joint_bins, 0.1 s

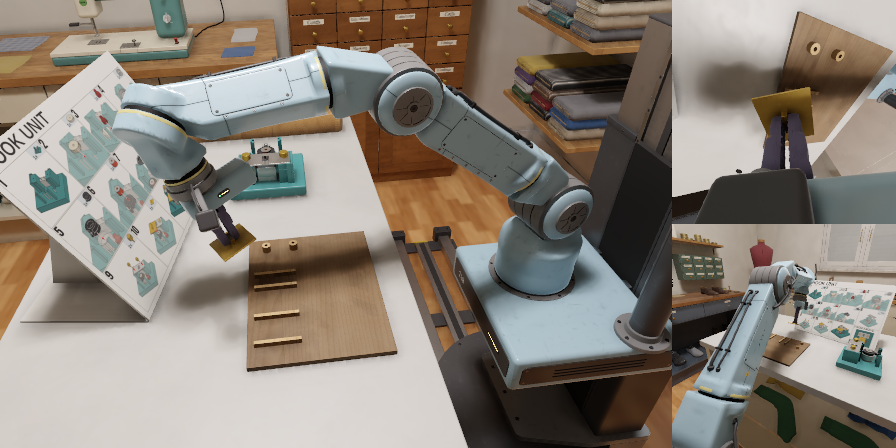R joints -13 46 -6 51 -39 128 25, 632 117 97, -31 0 -95, -84 -46 28, 5. Torso joints 327. Camera 533 727 542, -8 -81 -59, -99 12 -3

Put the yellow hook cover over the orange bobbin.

133 121 125 138 133 117 133 6 128
